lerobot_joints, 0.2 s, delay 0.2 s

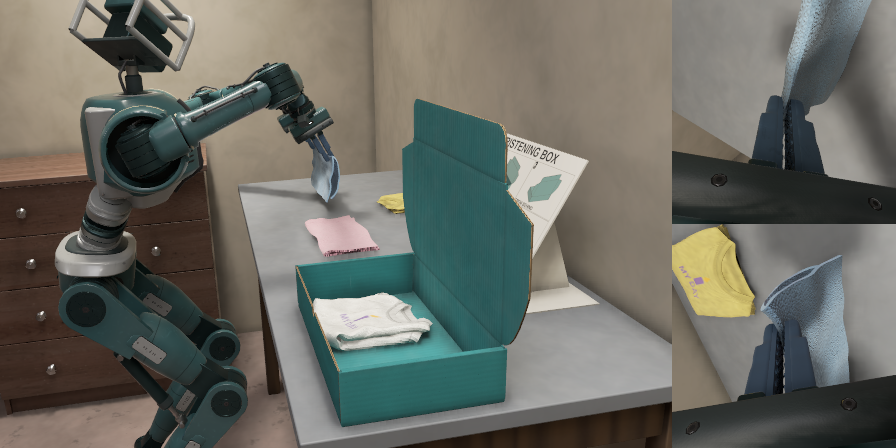R joints 112 -4 -101 80 -93 79 -6, 502 103 159, 45 0 -89, -89 0 -45, 4. L joints 92 66 -77 113 76 -84 -44, 500 303 160, 46 1 -89, -89 0 -46, 4. Torso joints 272. Base. Camera 152 -1611 497, 20 94 -29, 97 -22 -4
{"right_j1.pos": 111.6, "right_j2.pos": -4.0, "right_j3.pos": -100.9, "right_j4.pos": 79.6, "right_j5.pos": -93.3, "right_j6.pos": 78.8, "right_j7.pos": -5.7, "right_grip.pos": 4, "left_j1.pos": 91.6, "left_j2.pos": 66.1, "left_j3.pos": -77.2, "left_j4.pos": 112.9, "left_j5.pos": 76.2, "left_j6.pos": -84.4, "left_j7.pos": -43.7, "left_grip.pos": 4, "t1.pos": 271.7, "forward.pos": 0.0, "left.pos": 0.0, "turn_left.pos": 0.0}

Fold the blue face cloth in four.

{"right_j1.pos": 111.3, "right_j2.pos": -5.0, "right_j3.pos": -107.9, "right_j4.pos": 81.0, "right_j5.pos": -108.0, "right_j6.pos": 72.0, "right_j7.pos": 2.2, "right_grip.pos": 1, "left_j1.pos": 85.9, "left_j2.pos": 66.3, "left_j3.pos": -78.2, "left_j4.pos": 113.4, "left_j5.pos": 60.4, "left_j6.pos": -70.2, "left_j7.pos": -39.6, "left_grip.pos": 0, "t1.pos": 271.7, "forward.pos": 0.0, "left.pos": -0.1, "turn_left.pos": 0.0}
